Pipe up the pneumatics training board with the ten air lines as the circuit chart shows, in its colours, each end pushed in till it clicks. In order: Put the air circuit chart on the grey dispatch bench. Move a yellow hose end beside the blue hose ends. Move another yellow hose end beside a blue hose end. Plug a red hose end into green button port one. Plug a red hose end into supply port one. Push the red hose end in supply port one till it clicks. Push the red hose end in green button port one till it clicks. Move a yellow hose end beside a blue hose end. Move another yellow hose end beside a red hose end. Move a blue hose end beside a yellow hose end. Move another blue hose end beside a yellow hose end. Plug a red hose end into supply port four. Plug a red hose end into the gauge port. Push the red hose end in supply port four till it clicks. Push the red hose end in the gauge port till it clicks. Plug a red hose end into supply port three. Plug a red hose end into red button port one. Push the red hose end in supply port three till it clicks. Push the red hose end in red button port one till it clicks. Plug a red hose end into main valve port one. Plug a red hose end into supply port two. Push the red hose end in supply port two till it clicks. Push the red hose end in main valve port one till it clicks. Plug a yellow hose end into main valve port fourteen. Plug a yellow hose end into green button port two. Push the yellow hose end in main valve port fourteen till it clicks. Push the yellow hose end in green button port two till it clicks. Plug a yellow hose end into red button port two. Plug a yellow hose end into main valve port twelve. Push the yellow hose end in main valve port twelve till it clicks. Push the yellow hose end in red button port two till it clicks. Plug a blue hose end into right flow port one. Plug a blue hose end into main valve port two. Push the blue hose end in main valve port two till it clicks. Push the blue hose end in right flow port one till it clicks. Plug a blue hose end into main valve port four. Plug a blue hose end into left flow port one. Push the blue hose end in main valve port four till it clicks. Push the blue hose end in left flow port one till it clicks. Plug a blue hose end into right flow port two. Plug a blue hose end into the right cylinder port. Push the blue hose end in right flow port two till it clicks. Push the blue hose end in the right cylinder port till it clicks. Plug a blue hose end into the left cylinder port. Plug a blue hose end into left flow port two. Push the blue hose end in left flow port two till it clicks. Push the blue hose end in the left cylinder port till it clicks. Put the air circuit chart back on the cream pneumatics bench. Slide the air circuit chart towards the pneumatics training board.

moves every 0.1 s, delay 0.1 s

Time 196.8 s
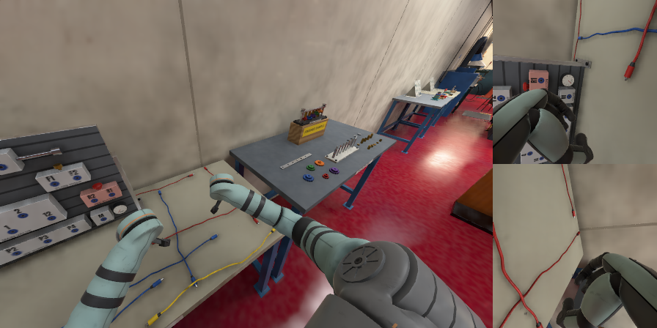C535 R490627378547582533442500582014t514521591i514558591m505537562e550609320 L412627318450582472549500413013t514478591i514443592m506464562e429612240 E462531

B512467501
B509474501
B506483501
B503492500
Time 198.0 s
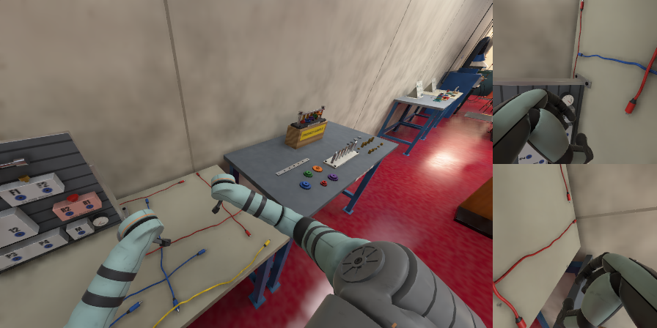C535 R492628379547582533442500582014t514521591i514558591m505537562e552609321 L412628319450582472549500413013t514478591i514443592m506464562e429612241 E462531

R527519511 L497522505500502500500
R532525514 L497528507
R534529514 L497530507500502500500
R530529513 L497529507
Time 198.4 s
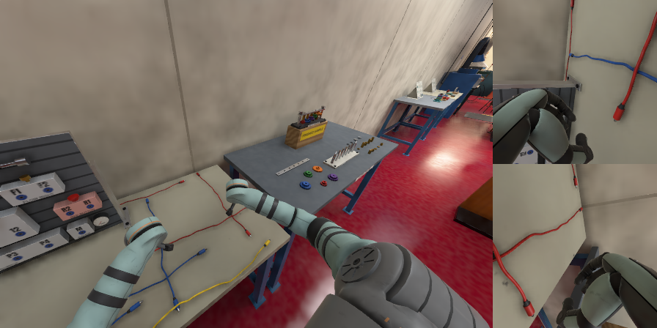C535 R505638385547582533442500582014t514521591i514558591m505537562e562608320 L411639322449581472548500412013t514478591i514443592m506464562e428611241 E462531

R524527510 L497525506
R516521506 L497518503501501499500
R510514503 L498511501501502499500
R504506500 L499504500
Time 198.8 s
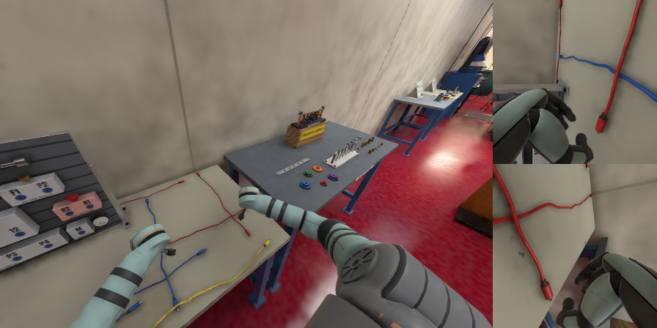C535 R514650390547582533443500582014t514521591i514558591m505537562e570607317 L409650325449582473546500411013t514478591i514443592m506464562e428610242 E462531

hold
R500498499 L500498499500500500500
Re500497503
hold
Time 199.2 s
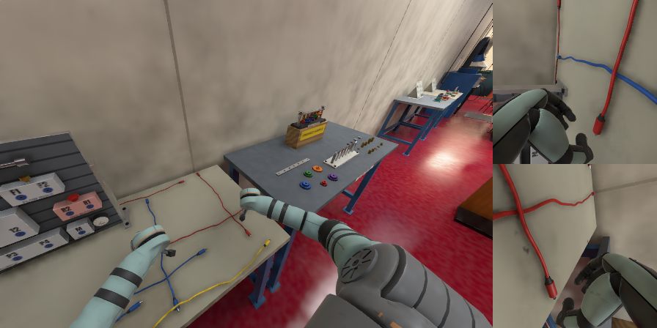C535 R515651390547582533442500582014t514521591i514558591m505537562e570607317 L409651325449582474545500411013t514478591i514443592m506464562e428610242 E462531

hold
hold
hold
R500502498500501500500 L500503498e498497502
R499506497 L501507498
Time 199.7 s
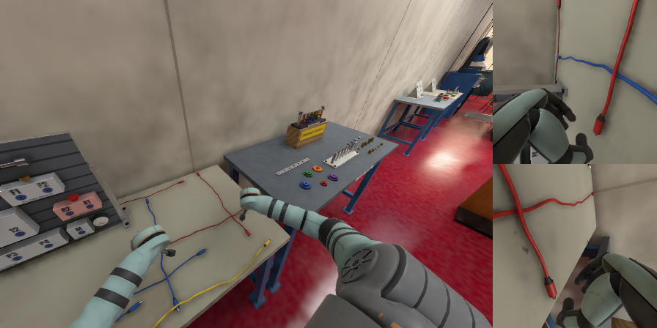C535 R515652390547582533443500582014t514521591i514558591m505537562e570606318 L409651325449582474545500411013t514478591i514443592m506464562e427610242 E462531

R499510497500502500500 L501511498
R499513497 L501514498
R499512498500501500500 L500513498
R500509498 L500510499
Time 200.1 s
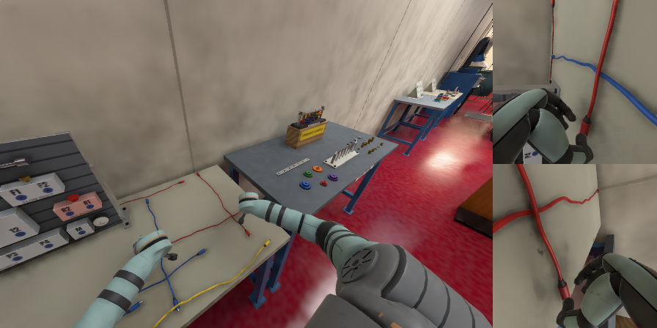C535 R514657389548582532444500583014t514521591i514558591m505537562e569608317 L410657325449582474546500411013t514478591i514443592m506464562e428610243 E462531

R500506499 L500507499
R500503499 L500504498
hold
hold
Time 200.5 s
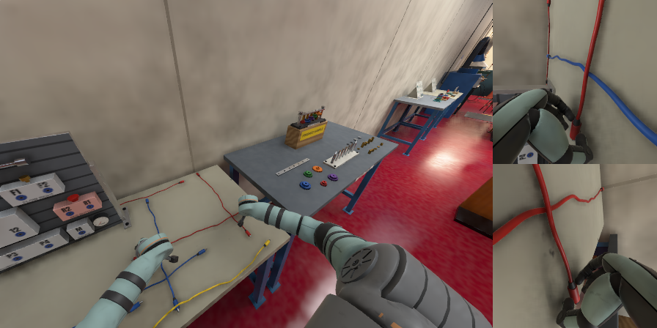C535 R514660389548582531445500583013t514521591i514558591m505537562e567609316 L410660325449582474545500411013t514478590i514443592m506464562e429610243 E462531

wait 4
Rt501501500
hold
hold
R500498500t501505500i501495500 L499499499t501495500i501505500
R500497500i500495500
Rt500504500i500495500 Li501505500
Ri500495500 L500498498i500505500
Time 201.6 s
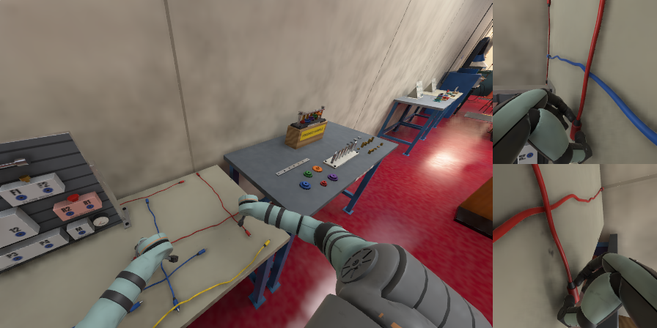C535 R514660389548582531445500583007t515526591i515553591m505537562e568609317 L410660325449582474545500411006t515474590i515447591m506464562e429609243 E462531

Ri501495500 Li500505500
Rt500501500i501495500 Lt500499500i500505500
Ri500499500 Lt500502500i500501500
Rt500501499i500498499m500500499 Lt500498498i500502498m500500499
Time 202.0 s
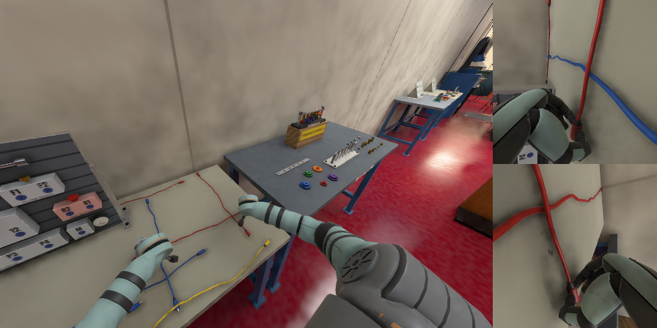C535 R514660389548582531445500583004t515526591i515549592m505537562e568609316 L410660325449582474545500411004t515474591i515451592m506464562e429610243 E462531

Rt501504497i501496497m500500497 Lt500495497i501505497m500500497
R499497498t501506496i501493496
R499493498i501494497m500500497 L500494498t500497499i500503499m500500497
R498489497500499500500t500507498i501493497m500500497 L499490497500501500500m500500497
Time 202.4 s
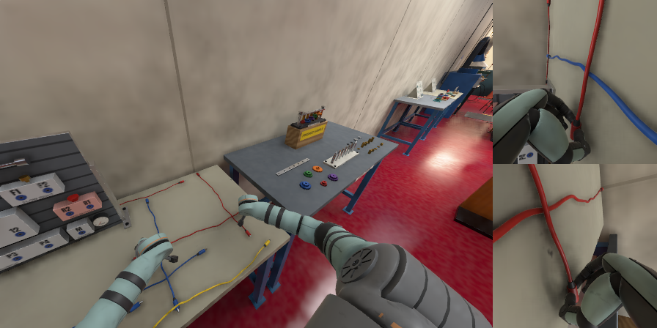C535 R514659389548582531445500583003t515527590i515549591m506537559e568609316 L410659324449582474545500411003t515473589i515451591m506464559e428610243 E462531

R493484492500495500500 L499484495500504500500
R487479486499490499500i501493497m500500497 L498479491499508499500m500500497
R479475478498484499500t501508497i502492496 L496476486498513499500
R472473472497480499500e508489507 L495474482497517499500t501496499i501504499m500500498e472503476
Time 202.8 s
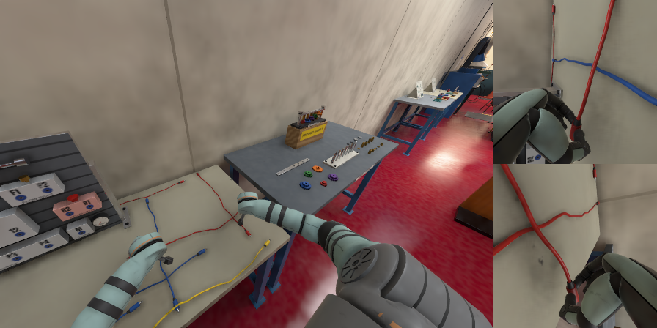C535 R508651384543582537433502574003t515527590i515548592m506537556e571607317 L409651321446582479534498406003t515473590i515451591m506464556e422612236 E462531

R469472469497477499500m500500498 L495474480497519499500i501505498m500500498e469500475
R467472468497475499500 L495474479496519499500t501495498e470497475
R466473468497475498500 L494473480496519499500t501494498i501506497m500499498
R467473468496476498500m500501498 L494473480496520498500t501493497i501506496
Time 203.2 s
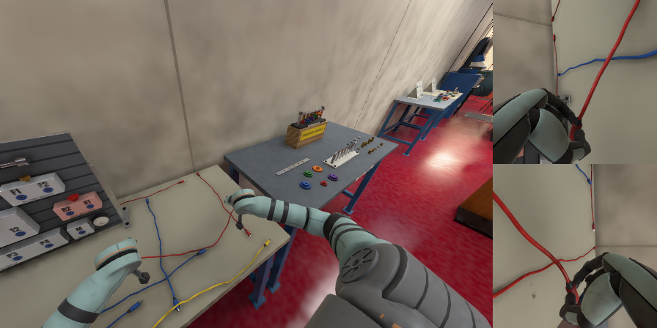C535 R495640372531583546413506549002t515528590i517548592m506537554e573603320 L407641314443582490509494401003t515473590i516452591m506464554e412612228 E462531

R467472468496476498500 L494473479496520498500
R466472467497475498500 L493473479496520498500t500492497i501508496
R466472468498475498500 L493473480496520498500
R467472468498475497500 L493472480496520499500
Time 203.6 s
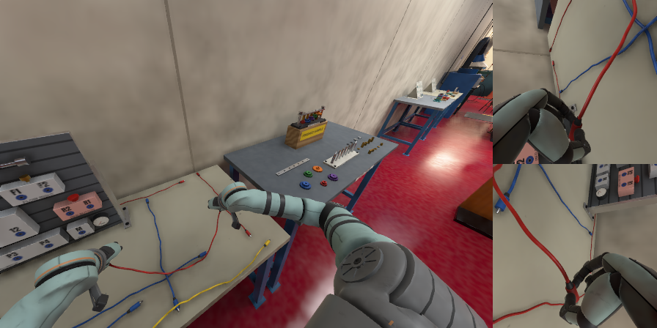C535 R480629359516584552402510514003t515528590i517548592m506538553e569597326 L404629306444583503478488403003t515472590i515452591m506463553e400607217 E462531

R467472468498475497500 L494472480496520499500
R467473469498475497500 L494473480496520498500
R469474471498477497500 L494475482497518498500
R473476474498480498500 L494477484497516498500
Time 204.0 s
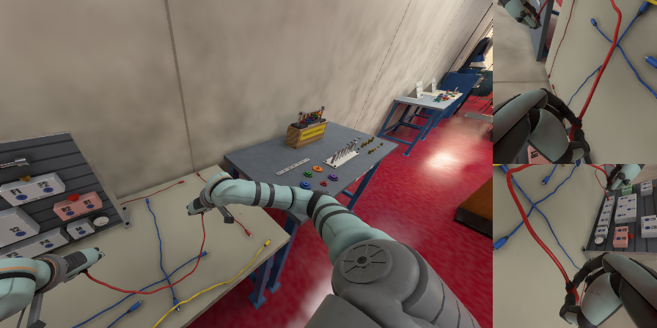C535 R464616344499585553405516473003t515528590i517548592m506538553e557590334 L402617297448584517447484417003t515472590i515452592m506463553e388596206 E462531

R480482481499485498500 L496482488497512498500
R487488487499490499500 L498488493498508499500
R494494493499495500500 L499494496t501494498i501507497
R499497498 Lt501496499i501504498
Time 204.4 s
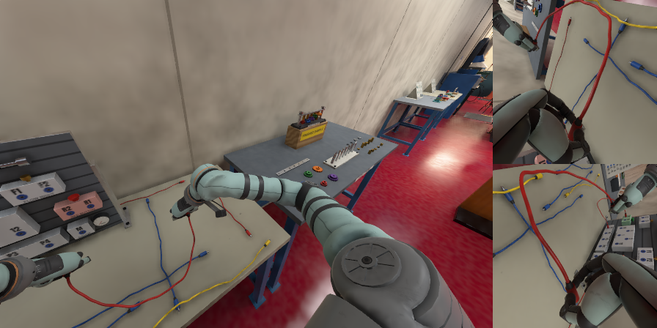C535 R458612338493585551411517458003t515528590i517548592m506538553e550587336 L401612294452585521436482425003t514472590i515452592m506463553e385591203 E462531

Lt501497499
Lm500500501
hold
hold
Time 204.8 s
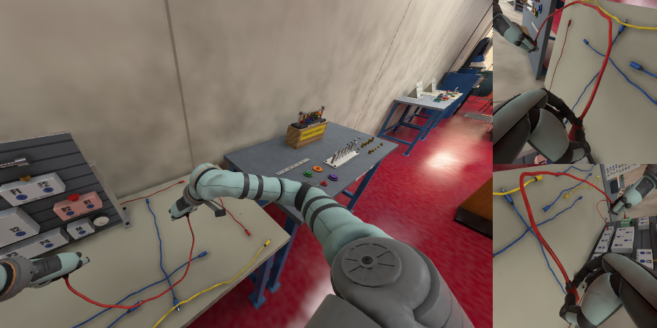C535 R457611338492586551411517458003t515528590i517548592m506538553e550587336 L400612294452585521436482425003t515473590i516452592m506463554e384591203 E462531

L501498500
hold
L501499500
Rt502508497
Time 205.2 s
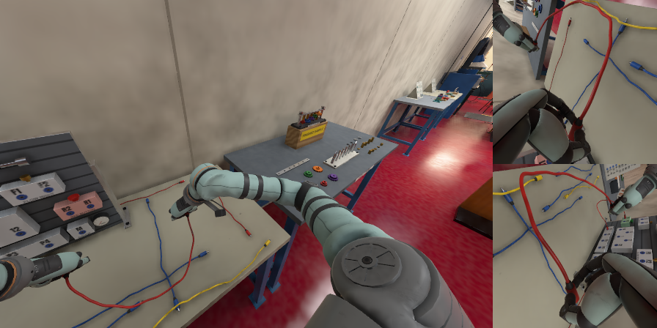C535 R457611338492586551411517458003t515527590i517548592m506538553e550587336 L400612294452585521436482425003t515473590i516452592m506463554e384591203 E462531

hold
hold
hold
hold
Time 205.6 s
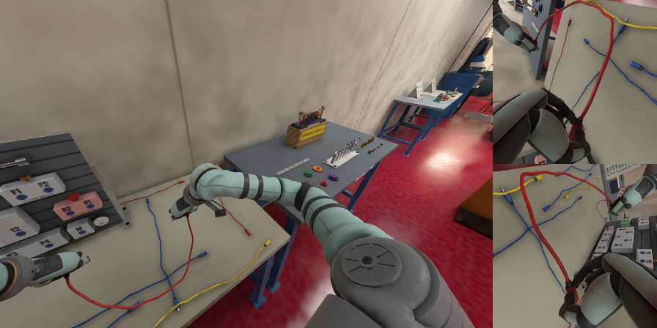C535 R457611338492586551411517458003t515527591i517548592m506538553e550587336 L400612294452585521436482425003t515473590i516452592m506463554e385591203 E462531

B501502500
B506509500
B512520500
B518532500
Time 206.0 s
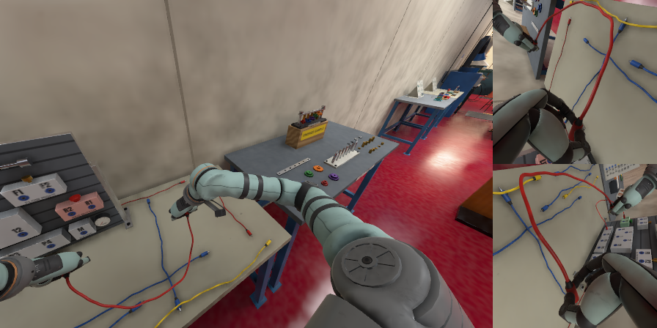C535 R456611338492586551411516458003t516528591i517548592m506538553e547587336 L399611294451585521437482425003t515473590i516452592m506463554e381591203 E462531

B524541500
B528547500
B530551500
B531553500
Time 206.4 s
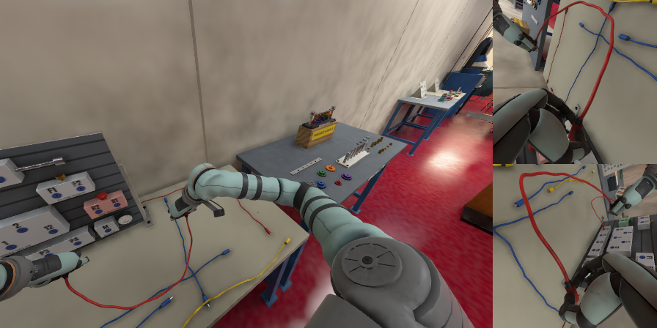C535 R457612338492586551411517458003t516528591i517548592m506538553e550587336 L400612294452585521436482425003t515473590i516452592m506463554e385591203 E462531

B530552500
B528547500
B524541500
B519533500
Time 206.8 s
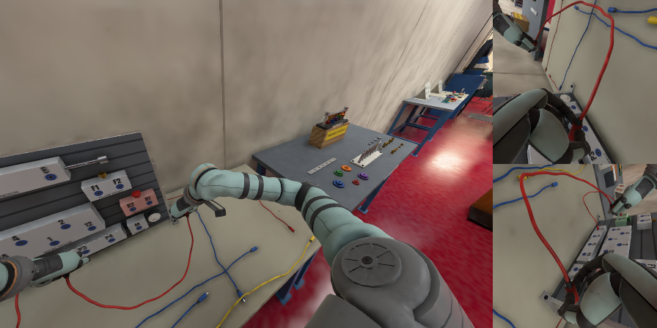C535 R458611338493586551411517458003t516528591i517548592m506538553e554587337 L401612294452585521436483425003t515473590i516452592m506463554e388591204 E462531

B513523499
B506511500
hold
hold
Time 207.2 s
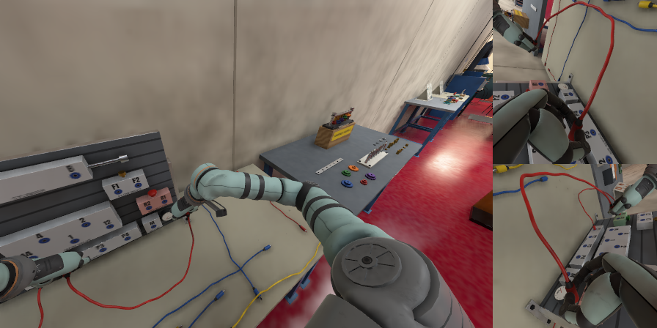C535 R459611338492586551411517458003t516528591i517548592m506538553e553587336 L402612294452585521436482425003t515473590i516452592m506463554e386591204 E462531

hold
hold
hold
hold
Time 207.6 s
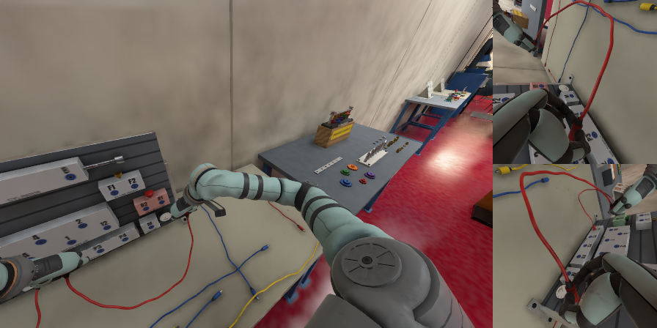C535 R457612338492586551411517458003t516528591i517548592m506538553e550587336 L400612294452585521436482425003t515473590i516452592m506463554e384591203 E462531

hold
hold
hold
hold
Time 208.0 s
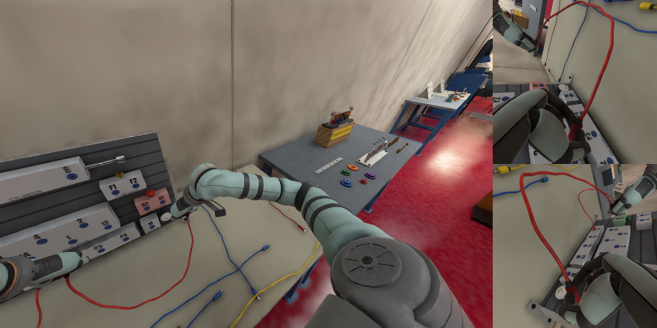C535 R457611338492586551411517458003t516528591i517548592m506538553e550587336 L400612294452585521436482425003t515473590i516452592m506463554e384591203 E462531

R499501500501499500500t502512493i501488492m500500501 L502503503500501500500t501494498i501506497m500500501
R498505501501497501500t503519489i502483487 L504509508500502499500t502491496i502509495
R497510503502494501500i503482487 L508516514499504499500m500500499
R496514505503492502500t502520488 L511522519498505499500t501490496i501509495
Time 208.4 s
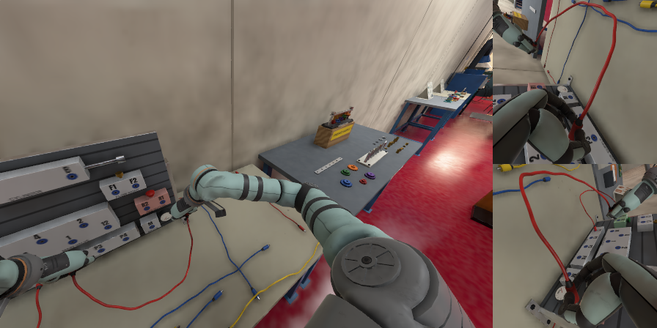C535 R456614339489585552413517454002t517528591i516548591m506538553e551588335 L402617298453586522434482427003t516473590i517453592m506463555e387593207 E462531

R495516507503491502500t501516492i503485491m500500499 L513527524498506498500t501489496i500510494
R495516508504491502500t500511494i502489494m500500498 L515530527499507498500t502487494i501512492
R494515508503493502500t500510495i502490495 L514531527499507498500t502486493i502513492
R493512508502495501500t499512493i502489493 L513531526499507498500t502484491i503515490
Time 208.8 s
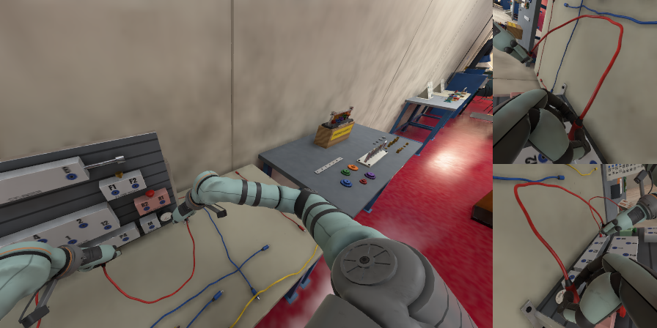C535 R454621342481582554418517445002t518528591i516547592m506538552e551592333 L407628308458588523427482434002t516472590i515453592m506463553e391598214 E462531

R493509509501496501500i501488493 L509528525499506499500t502482490i504516488
R493507509501498501500i501488492m500500501 L504524524499505499500t502481489i504518487
R493505508 L497519521500504499500
R494504508501499500500 L493514518500503499500m500499499
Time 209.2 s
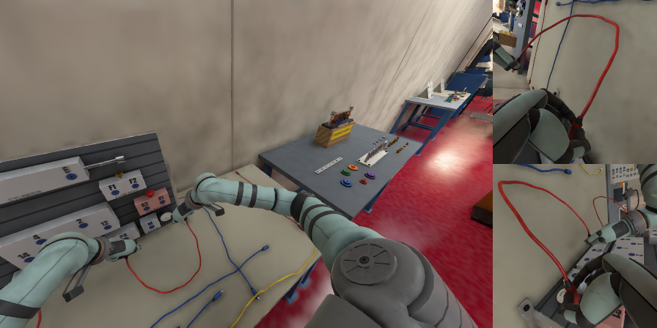C535 R450626347477581554421517441002t517528591i516548592m506538552e548594332 L410642321462589524421482441001t516471590i515453591m506463553e399601226 E462531

R495503505 L492508512
R497501502 L494504507
R499499500 L497501503t502483491i504517489
R500498499 Lt501488494i503513492
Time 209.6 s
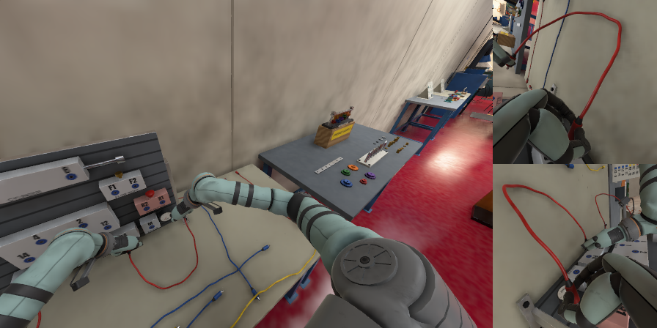C535 R448627349477581555421518441002t517528591i515548592m506538553e547594332 L407645325463590524420483442002t516471590i515453592m506462552e401600230 E462531

Lt501492497i502509495m500500499
hold
hold
Lm500500501
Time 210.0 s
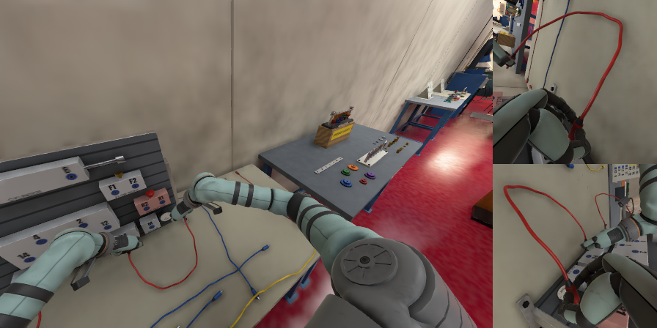C535 R448627349477581555421518441002t517528591i515548592m506538553e547594332 L407645325463590525420483442003t516472591i517452592m506462552e401600230 E462531

hold
L500498498500501500500
hold
hold
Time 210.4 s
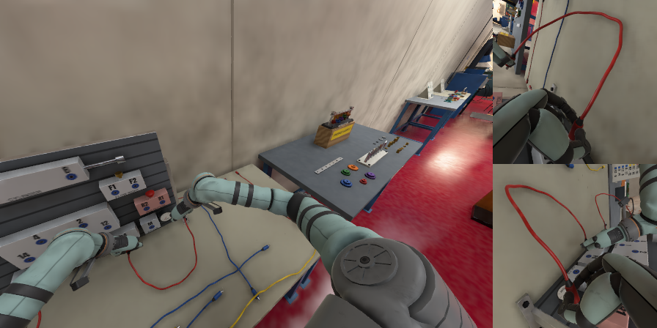C535 R448627349477581555421518441002t517528591i515548592m506538553e547594332 L407645325463590525420483443003t516472591i517452592m506462553e401600230 E462531

hold
L498498502500499500500
L496497505499498500500
L495497507
L494497507499499499500
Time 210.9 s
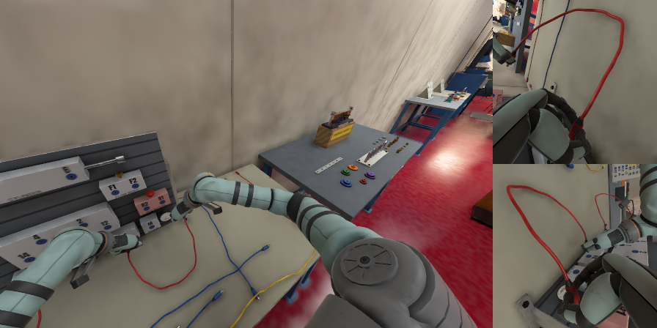C535 R448627349477581555421518441002t517528591i515548592m506538553e547594332 L406645326463590523421482442003t516472591i517452592m506462553e402599233 E462531

L494498506
L495498505
L495498504
L495498503
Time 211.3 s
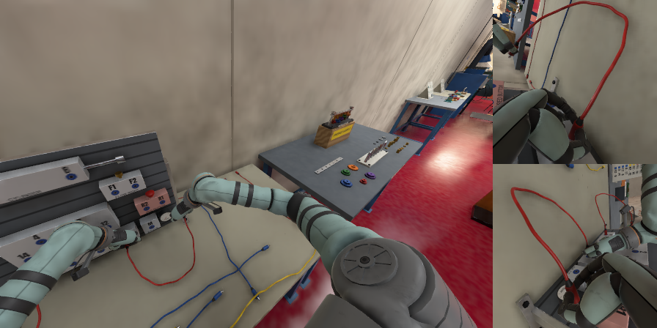C535 R448627349477581555421518441002t517528591i515548592m506538553e547594332 L403645329464590522421483441003t516472591i517453592m506462553e403597235 E462531

L495498503t500489494i501511493
Rt499513493 L495498503t500487493i501513491
Lt501485492i502515490
Lt501484492i503516489
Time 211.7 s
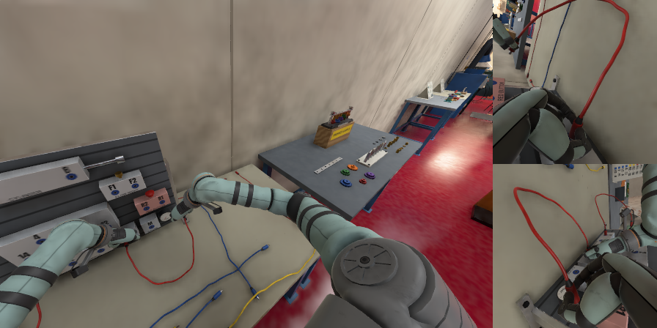C535 R448627350477580555421518441002t517528591i515548592m506538553e546594332 L402645331464590522421483442002t517472590i516452592m506462553e403597237 E462531

Lt501482491i503518487
Lt501482490
hold
Lt500490495i502511493
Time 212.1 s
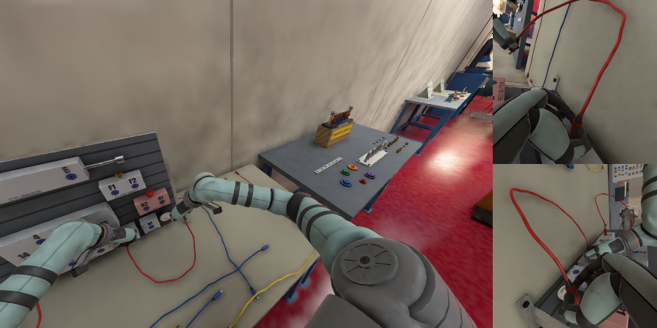C535 R448627350477580555421517441002t517528591i515548592m506538553e546594332 L402645331464590522421483442002t517471590i516452592m506462553e403597237 E462531

L498498500t500499500i500501500
L499498500t500501500i500499500
L500498499t500502500
R500499499 Lt499502500i500499500
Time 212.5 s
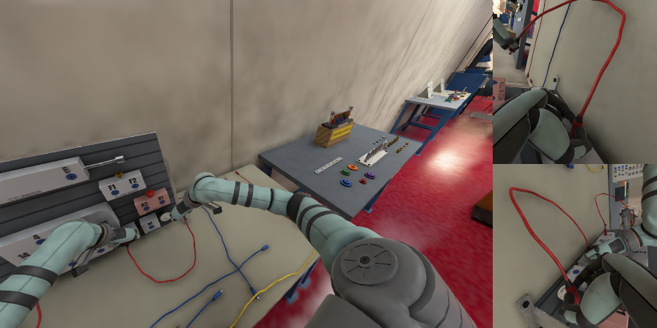C535 R448627350477581555421518441002t517528591i515548592m506538553e546594332 L402645331463590523421483441004t517473590i515450592m506462553e403597237 E462531

Lt499503500i500498500
Rt499512494i503487492 L502498498501500500500t498505500i499493499m500501503
L502498497504500500500m500500505
L503499494509500499500t498501500i499496499m500500505
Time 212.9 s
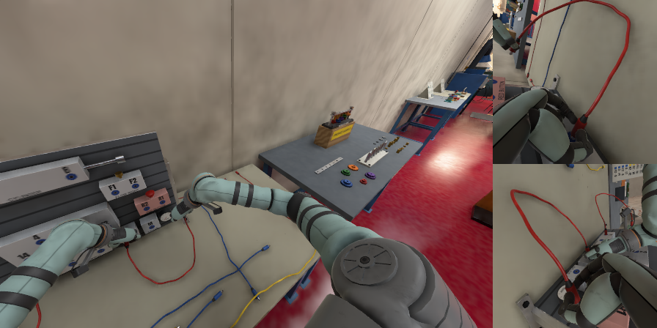C535 R448627349477581555421518441002t516528591i515548592m506538553e547594332 L403645330463590524421483441010t516477590i515446592m506462554e403598235 E462531

L504500491515500497500i500499500m499500505
L505500490517500497500m499501504
L504500491515500498500m500501504
L503499494510500498500
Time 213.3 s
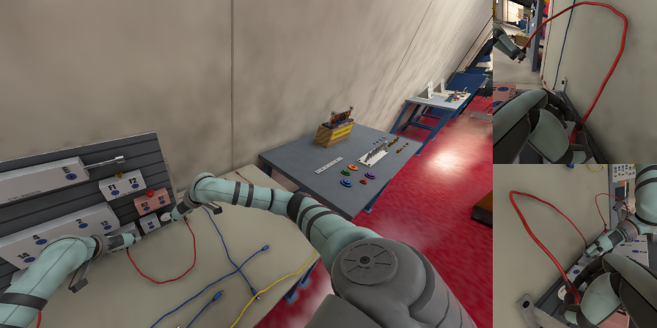C535 R448627349477581555421518441003t516528591i515548592m506538553e547594332 L404645328466585540421497439011t515477590i515444591m505463560e402604226 E462531

hold
L501499499501500500500
hold
hold
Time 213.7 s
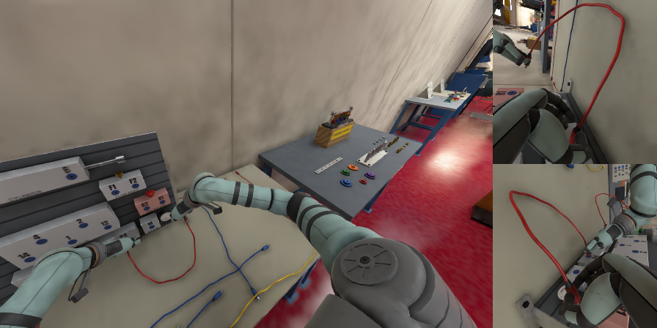C535 R448627349477581555421518441003t516528591i515548592m506538553e547594332 L405645327467582547421503439011t515477590i515444591m506463562e402607222 E462531

L501498498501501500500t500496500i500505500
hold
hold
L501499499t500498500i500505500
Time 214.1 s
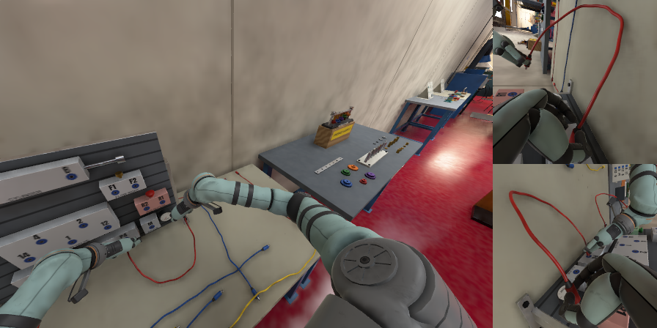C535 R448627349477581555421518441003t516528591i515548592m506538553e547594332 L405645327468582548420504440006t515474590i515448591m506463562e402607221 E462531

L500499500t500498500
L499499501i501505500
Lt500498500i501505500
L500498501t500497500i501505500
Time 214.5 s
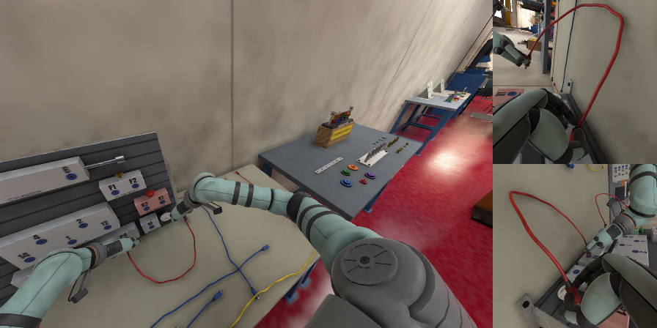C535 R448627349477581555421518441003t516528591i515548592m506538553e547594332 L405645328468582548420504440001t515472590i516453592m506463562e403607222 E462531

L499498501t500501500i500501500
L499497501t500497499i500503498m500500499
L499497502t500494497i501505496m500500497
L499497502t500492496i501506496
